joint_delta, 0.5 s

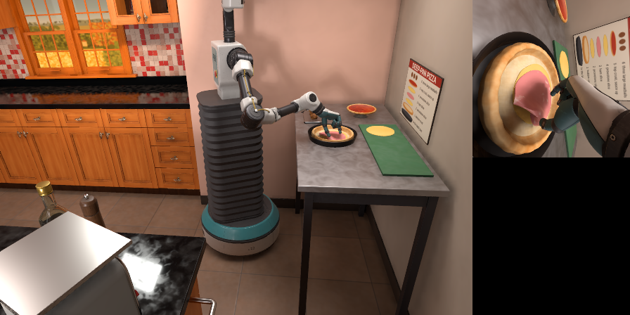R joints -14 52 117 14 -59 6, 421 -465 43, 13 -51 -85, 97 23 1, 38, tips 15 10 124, 15 83 125, 6 43 74, -10 41 66, -21 39 60. Torso joints 400. Base. Camera -413 -1879 740, 19 87 -46, 97 -24 -5

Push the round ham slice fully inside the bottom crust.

R505465481483511474501t500500500i500500500m500500500r500500500l500500500 B500500500
